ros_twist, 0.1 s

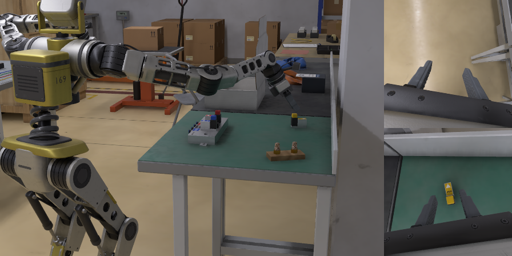R 567 -631 881, 31 -45 -84, -83 -55 -1, 46. L 408 200 1006, 50 0 -87, 0 -100 0, 64. Base. Camera -1259 -1303 1340, 82 50 -27, 52 -85 -1

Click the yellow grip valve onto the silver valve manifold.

right_twist: {linear: {x: 0.013, y: -0.025, z: -0.110}, angular: {x: 0.00, y: 0.00, z: 0.00}}
right_gripper: {position: 0.046}
left_twist: {linear: {x: 0.000, y: 0.000, z: 0.000}, angular: {x: 0.00, y: 0.00, z: 0.00}}
left_gripper: {position: 0.064}
cmd_vel: {linear: {x: 0.000, y: 0.000}, angular: {z: 0.00}}
